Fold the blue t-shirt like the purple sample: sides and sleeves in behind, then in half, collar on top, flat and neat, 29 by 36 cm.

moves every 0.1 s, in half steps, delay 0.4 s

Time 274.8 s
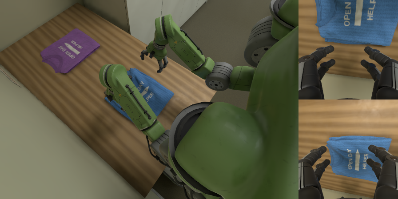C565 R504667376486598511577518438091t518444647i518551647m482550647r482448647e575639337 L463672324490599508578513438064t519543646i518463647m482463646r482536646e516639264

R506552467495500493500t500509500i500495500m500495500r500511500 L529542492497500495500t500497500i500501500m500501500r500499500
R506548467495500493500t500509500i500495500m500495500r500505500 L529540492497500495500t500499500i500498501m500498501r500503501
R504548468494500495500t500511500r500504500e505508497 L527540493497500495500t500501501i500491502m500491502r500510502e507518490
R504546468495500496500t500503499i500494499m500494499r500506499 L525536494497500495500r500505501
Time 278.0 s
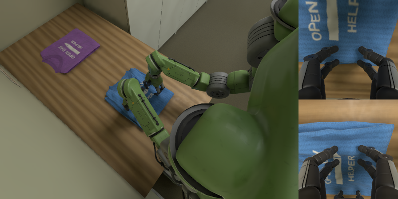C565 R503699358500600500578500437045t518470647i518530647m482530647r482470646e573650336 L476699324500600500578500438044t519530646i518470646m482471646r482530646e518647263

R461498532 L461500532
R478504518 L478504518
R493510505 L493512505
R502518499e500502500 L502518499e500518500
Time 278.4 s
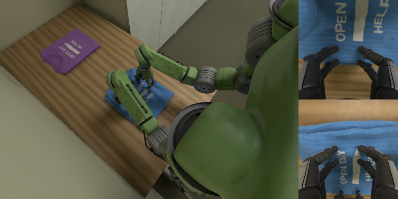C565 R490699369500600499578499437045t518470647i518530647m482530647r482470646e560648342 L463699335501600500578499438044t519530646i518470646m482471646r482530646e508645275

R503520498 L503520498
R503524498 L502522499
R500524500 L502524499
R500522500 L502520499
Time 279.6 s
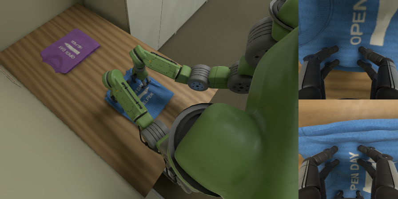C565 R486707372500600500578500437045t518469646i518530647m482530647r482470646e557649343 L458707338500600500578500437043t518530646i518470646m482471646r482530646e506649277

R502474499 L502474499
R502486499 L502484499
R502494499
hold
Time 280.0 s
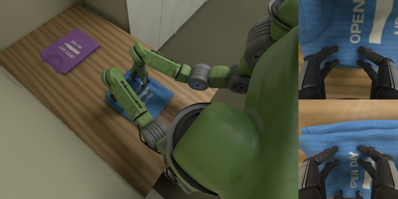C565 R486701372500600500578500437044t518470646i518530647m482530647r482470646e557647343 L459702338500600500578500437045t518530646i518469647m482470647r482530646e506647277

hold
hold
hold
R500500500
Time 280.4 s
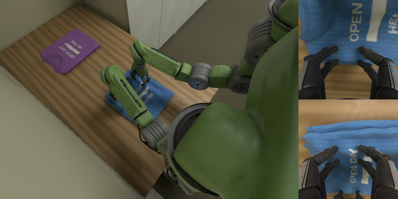C565 R486699372500600500578500437044t518471646i518530647m482530647r482470646e557646344 L459699338500600500578500437045t518530646i518469647m482469647r482530646e506646277

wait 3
R504498495 L498490494501500502500t500506500i500495499m500495499r500506500
R505498489 L496480488t500511500i500489499m500489499r500511500
R504498485 L495474482502500503500t500516500i500484499m500484499r500516500
R505498482 L493470480502500503500t500517500i500482500m500482500r500518500
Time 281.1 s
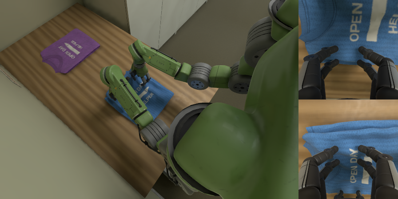C565 R486699372500600500578500437044t518471646i518530647m482530647r482470646e557646344 L459699338500600500578500437045t518530646i518469647m482469647r482530646e506646277

R503498480 L492468479502500503500t500518500i500481500m500481500r500519500
R504500478 L492464479503500505500t500518500i500481500m500481500r500519500
R505500477 L492462474503500505500t500518500i500481500m500481500r500519500
R507500475 L490458473t500516500i500483500m500483500r500517500
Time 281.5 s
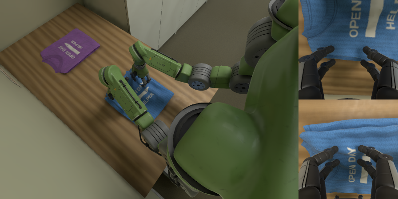C565 R486699369500600500578500437044t518471646i518530647m482530647r482470646e558647342 L457694335498600502578503437075t518546646i518455646m482455646r482545647e507645275

R507498475 L490456473502500503500
R506500474 L488456472503500505500t500505500
R506500474 L489456471503500505500r500501500
R506498474 L489456471503500505500
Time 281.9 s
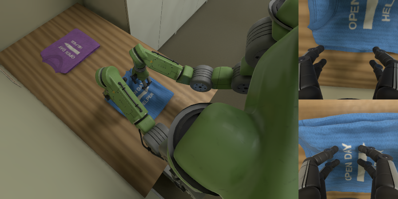C565 R487699365500600500578500437044t518471646i518530647m482530647r482470646e560647341 L455686330495600504578506438122t519569647i518431647m482431647r482569647e508643272

R507498475 L490456473503500505500
R505498477 L490458473503500505500
R504500478e502498496 L490460475502500503500e499494496
R505500479 L490464475502500503500
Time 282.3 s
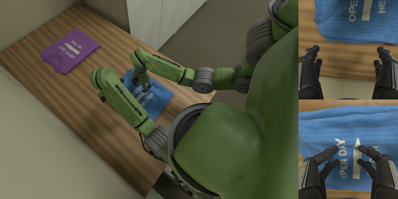C565 R488699360500600500578500437044t518471646i518530647m482530647r482470646e561648339 L453678325492599507578510438126t519574647i518426647m482426647r482574647e509641269

R505500479 L492466479502500503500
R505498482 L493470480502500503500
R506498484 L495472482
R505500487 L495476486501500502500
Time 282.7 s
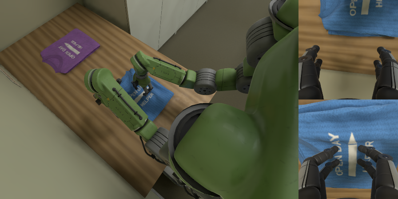C565 R489699355500600500578500437044t518471646i518530647m482530647r482470646e563648337 L450669319489599510577515438126t519574647i518426647m482426647r482574647e510638267

R503506493 L499486491
R500512497
R502518499
R502522499
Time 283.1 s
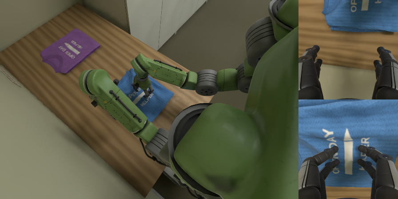C565 R490699352500600500578500437044t518471646i518530647m482530647r482470646e564648336 L448664315487599511577517438126t519574647i518426647m482426647r482574647e511637266

R503524500
R503524500
R502520499
R502516499
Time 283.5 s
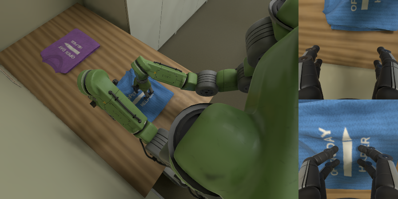C565 R490703351500600500578500437044t518471646i518530647m482530647r482470646e565650336 L448663315487599511577517438126t519574647i518426647m482426647r482574647e511636265

hold
hold
R502490499t500499500r500499500
R502478499m500501500
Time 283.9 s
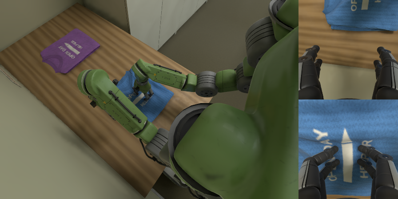C565 R490707351500600500578500437044t518471646i518530647m482530646r482470646e565651336 L448663315487599511577517438126t519574647i518426647m482426647r482574647e511636265

R502468499
R501462502
R503466500
R503470500t500497500i500503500m500503500r500497500
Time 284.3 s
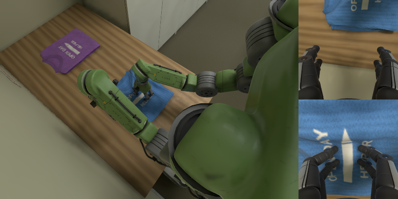C565 R490705351500600500578500437044t518470646i518530647m482530646r482470646e565651336 L448663315487599511577517438126t519574647i518426647m482426647r482574647e511636266

R505472507t500491500i500509500m500509500r500491500
R508472514502500503500t500486500i500514500m500514500r500486500
R509470520505500504500t500483500i500517500m500517500r500483500
R513466525505500504500t500483500i500518500m500518500r500482500
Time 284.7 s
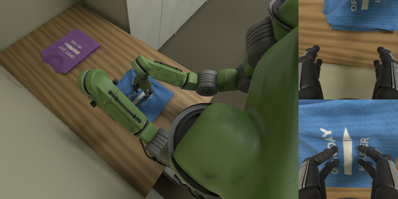C565 R490698351500600500578500437045t518469646i518531647m482531646r482469646e565649336 L448663315487599511577517438126t519574647i518426647m482426647r482574647e511636265

R514462527503500505500t500483500i500519500m500519500r500481500
R516460530503500505500t500484500i500519499m500519500r500481500
R516454533505500504500t500485501i500519500m500518500r500481500
R517452534506500505500t500488501i500514500m500514500r500486500
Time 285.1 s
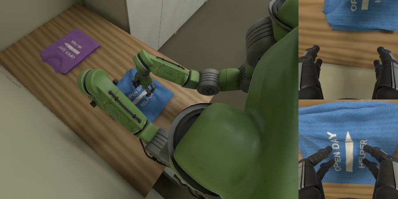C565 R491693354498600502578503437076t518453647i518545647m482545647r482455647e566647336 L448663315487599511577517438126t519574647i518426647m482426647r482574647e511636266

R517450534505500507500i500508500
R518450536505500507500t500494499r500498500
R518448536506500505500t500497499
R518448536506500505500t500499499
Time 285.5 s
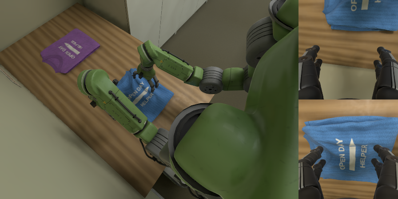C565 R494683362493600505578509438125t518431647i518572647m482571647r482428647e569644337 L448663315487599511577517438126t519574647i518426647m482426647r482574647e511636266

R517450537506500505500
R517452537506500505500
R516454533506500505500
R516456530503500505500
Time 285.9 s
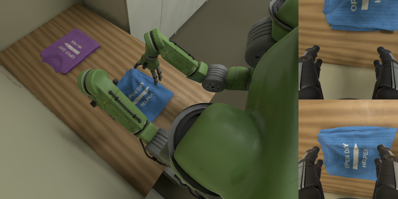C565 R497672370488599509577515438126t518426647i518574647m482574647r482426647e571640338 L448663315487599511577517438126t519574647i518426647m482426647r482574647e511636266

R515460528503500505500
R513464525505500504500
R511470522505500504500
R510474517
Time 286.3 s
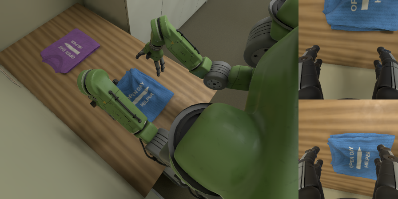C565 R500662378484598512576520439126t518426646i518574647m482574647r482426647e572636339 L448663315487599511577517438126t519574647i518426647m482426647r482574647e511636266

R507484510501500502500
hold
hold
hold
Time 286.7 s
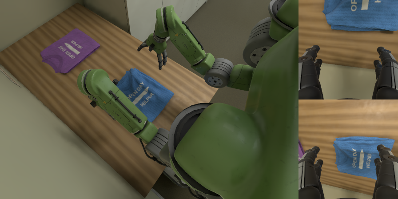C565 R502656383481597515576524439126t518426646i518574647m482574647r482426647e572633340 L448663315487599511577517438126t519574647i518426647m482426647r482574647e511636266

hold
hold
hold
hold
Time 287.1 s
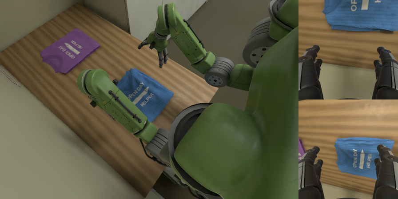C565 R503655383481597515576524439126t518426646i518574647m482574647r482426647e572633340 L448663315487599511577517438126t519574647i518426647m482426647r482574647e511636266

hold
hold
hold
hold
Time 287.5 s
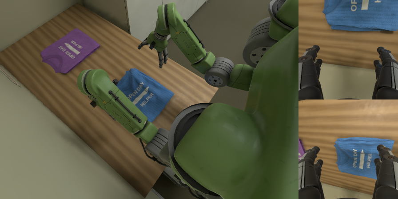C565 R503655383481597515576524439126t518426646i518574647m482574647r482426647e572633340 L448663315487599511577517438126t519574647i518426647m482426647r482574647e511636266

done
